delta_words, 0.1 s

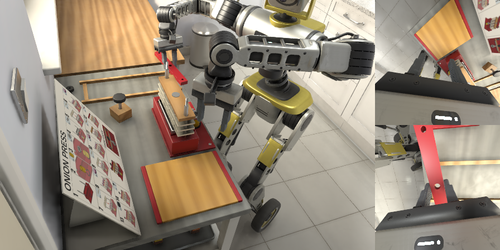R -29 703 1140, 11 97 -20, -87 0 -49, 32. L 98 529 600, 0 100 0, -86 0 51, 57. Base. Camera 801, 4 67 74, 100 -6 0

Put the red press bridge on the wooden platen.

R left 7 up 19 near 19 tipaway 1 ccw 10 tipleft 1 close 5 L right 0 B500500500
